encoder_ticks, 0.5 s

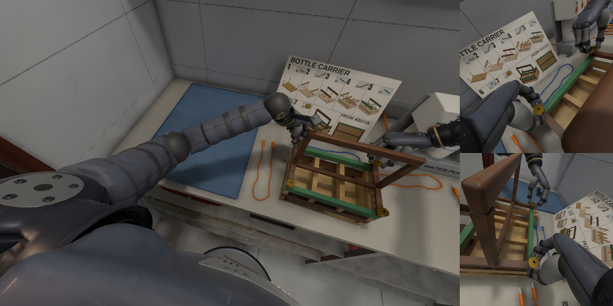R joints 63 28 -35 35 82 -97 -71, 615 -295 136, -26 7 -96, 27 96 0, 21, tips 15 28 125, 23 65 126, 7 64 126, -10 40 66, -21 39 59. L joints 49 16 -52 89 39 -69 39, 591 -28 138, -9 -26 -96, -94 33 0, 21, tips 15 -29 125, 24 -66 126, 7 -66 126, -10 -40 66, -22 -39 59. Torso joints 743. Base. Head 25 55. Camera 116 30 643, 52 24 -82, 42 -91 0
2770,2368,1651,2449,2987,941,1239,21,15,28,125,23,65,126,7,64,126,-10,40,66,-21,39,59,2604,2228,1452,3056,2494,1269,2487,21,15,-29,125,24,-66,126,7,-66,126,-10,-40,66,-22,-39,59,743,0,0,2048,2327,2675

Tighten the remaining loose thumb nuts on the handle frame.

2736,2391,1671,2515,2992,970,1310,3,16,41,122,23,61,125,6,60,125,-10,40,64,-21,39,57,2617,2232,1451,3032,2555,1285,2404,3,16,-42,121,23,-58,124,6,-59,123,-10,-40,63,-21,-39,56,743,0,0,2048,2329,2673
